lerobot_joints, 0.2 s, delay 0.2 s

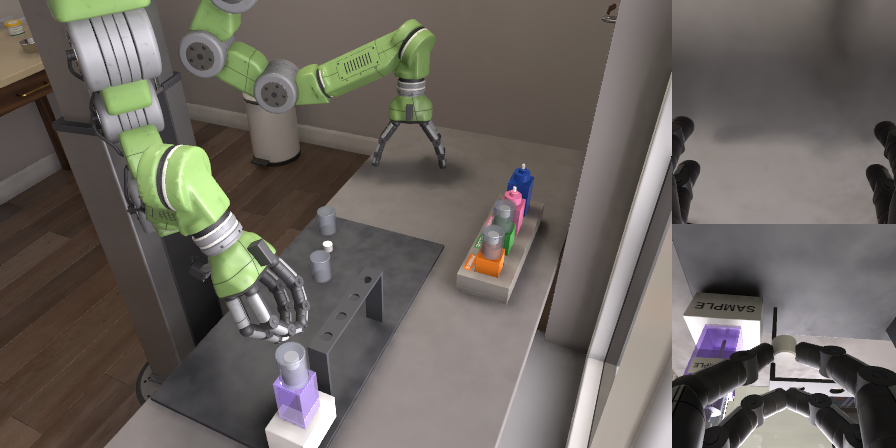R joints 43 -34 66 100 148 137 7, 410 -389 884, 50 -2 -87, 3 100 -1, 12, tips 19 -13 146, 18 15 146, -18 6 143, -18 -4 143. L joints 12 -33 80 67 128 151 -61, 430 227 801, 3 -17 -99, 99 16 0, 126, tips 18 74 147, 18 -74 147, -18 -74 147, -18 74 147. Torso joints 602. Base. Camera 687 -863 1453, -31 74 -59, 94 34 -6
{"right_j1.pos": 42.5, "right_j2.pos": -34.3, "right_j3.pos": 66.3, "right_j4.pos": 99.9, "right_j5.pos": 148.3, "right_j6.pos": 136.6, "right_j7.pos": 7.5, "right_grip.pos": 9, "right_thumb_x.pos": 18.5, "right_thumb_y.pos": -13.1, "right_thumb_z.pos": 146.1, "right_index_x.pos": 18.4, "right_index_y.pos": 14.8, "right_index_z.pos": 146.4, "right_middle_x.pos": -18.4, "right_middle_y.pos": 6.2, "right_middle_z.pos": 143.2, "right_ring_x.pos": -18.4, "right_ring_y.pos": -3.8, "right_ring_z.pos": 143.0, "left_j1.pos": 11.9, "left_j2.pos": -33.2, "left_j3.pos": 80.1, "left_j4.pos": 67.0, "left_j5.pos": 128.4, "left_j6.pos": 150.7, "left_j7.pos": -60.6, "left_grip.pos": 100, "left_thumb_x.pos": 18.4, "left_thumb_y.pos": 74.0, "left_thumb_z.pos": 146.6, "left_index_x.pos": 18.4, "left_index_y.pos": -74.1, "left_index_z.pos": 146.5, "left_middle_x.pos": -18.4, "left_middle_y.pos": -74.1, "left_middle_z.pos": 146.5, "left_ring_x.pos": -18.4, "left_ring_y.pos": 74.1, "left_ring_z.pos": 146.5, "t1.pos": 601.9, "forward.pos": 0.0, "left.pos": 0.0, "turn_left.pos": 0.0}

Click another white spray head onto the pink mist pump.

{"right_j1.pos": 17.8, "right_j2.pos": -30.1, "right_j3.pos": 68.3, "right_j4.pos": 99.4, "right_j5.pos": 135.3, "right_j6.pos": 139.1, "right_j7.pos": 24.7, "right_grip.pos": 0, "right_thumb_x.pos": 18.5, "right_thumb_y.pos": 9.3, "right_thumb_z.pos": 134.5, "right_index_x.pos": 18.4, "right_index_y.pos": -18.2, "right_index_z.pos": 128.4, "right_middle_x.pos": -18.4, "right_middle_y.pos": -16.7, "right_middle_z.pos": 130.2, "right_ring_x.pos": -18.4, "right_ring_y.pos": 18.9, "right_ring_z.pos": 129.5, "left_j1.pos": 12.0, "left_j2.pos": -33.2, "left_j3.pos": 80.1, "left_j4.pos": 67.0, "left_j5.pos": 128.4, "left_j6.pos": 150.7, "left_j7.pos": -60.6, "left_grip.pos": 100, "left_thumb_x.pos": 18.4, "left_thumb_y.pos": 74.0, "left_thumb_z.pos": 146.6, "left_index_x.pos": 18.4, "left_index_y.pos": -74.1, "left_index_z.pos": 146.5, "left_middle_x.pos": -18.4, "left_middle_y.pos": -74.1, "left_middle_z.pos": 146.5, "left_ring_x.pos": -18.4, "left_ring_y.pos": 74.1, "left_ring_z.pos": 146.5, "t1.pos": 601.9, "forward.pos": 0.0, "left.pos": -0.1, "turn_left.pos": 0.0}
